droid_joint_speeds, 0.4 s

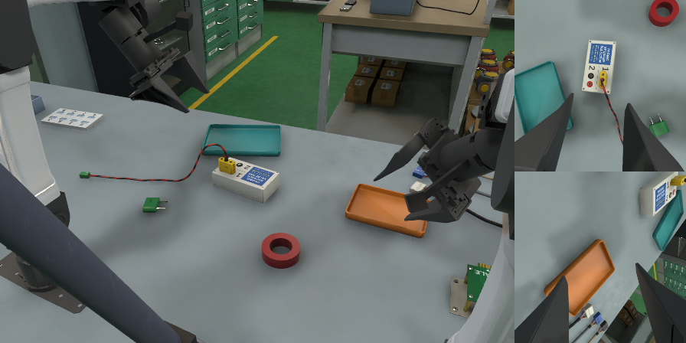R joints 3 -1 118 39 53 24, 356 -167 111, 28 62 -73, 11 74 67, 75. L joints -7 6 94 75 57 74, 379 211 194, 15 -53 -83, -96 11 -24, 57. Camera -196 -221 520, 73 39 -57, 46 -89 -2

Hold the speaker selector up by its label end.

[0.82, 0.41, -0.42, -0.26, 0.24, -0.78, 0.00, 0.24, 0.30, -0.43, 0.34, 0.01, 0.73, 0.24]
